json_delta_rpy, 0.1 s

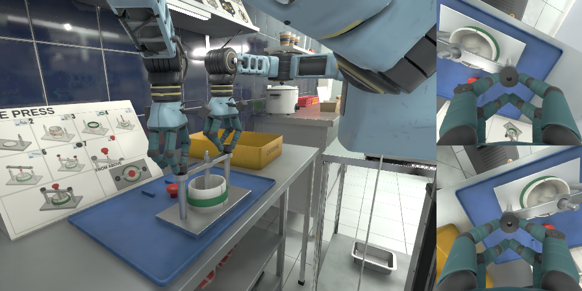R 415 -3 148, 0 0 -100, 37 93 0, 24, tips 18 -20 130, 19 21 130, -19 5 126, -19 -5 126. L 430 194 148, 0 0 -100, -31 95 0, 25, tips 19 20 130, 19 -21 131, -19 -5 126, -19 5 126. Base. Camera 102 542 310, 50 -83 -25, -86 -51 -2

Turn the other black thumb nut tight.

{"right": {"position": {"x": -0.4, "y": -0.8, "z": 0.1}, "rotation": {"roll": 0.0, "pitch": 0.0, "yaw": -3.5}, "grip": 0.08, "thumb": {"thumb_x": 0.0, "thumb_y": -1.1, "thumb_z": 0.6}, "index": {"index_x": -0.5, "index_y": 1.0, "index_z": 0.5}, "middle": {"middle_x": 0.0, "middle_y": 1.1, "middle_z": 0.5}, "ring": {"ring_x": 0.0, "ring_y": -1.0, "ring_z": 0.5}}, "left": {"position": {"x": 0.2, "y": -1.1, "z": 0.1}, "rotation": {"roll": 0.0, "pitch": 0.0, "yaw": -3.3}, "grip": 0.09, "thumb": {"thumb_x": -0.2, "thumb_y": 1.5, "thumb_z": 0.7}, "index": {"index_x": 0.0, "index_y": -1.1, "index_z": 1.0}, "middle": {"middle_x": 0.0, "middle_y": -2.1, "middle_z": 1.0}, "ring": {"ring_x": 0.0, "ring_y": 1.6, "ring_z": 1.0}}}
